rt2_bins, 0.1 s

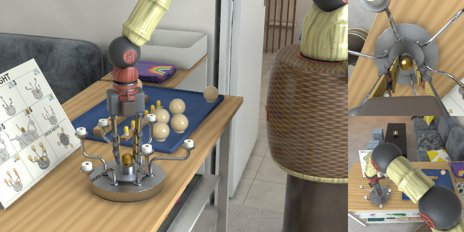R 602 284 950, 0 0 -100, 96 29 0, 36. Base. Camera 436 1673 1602, 3 -93 -36, -100 -3 0

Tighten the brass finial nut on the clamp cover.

0 128 128 128 128 128 126 226 128 128 128
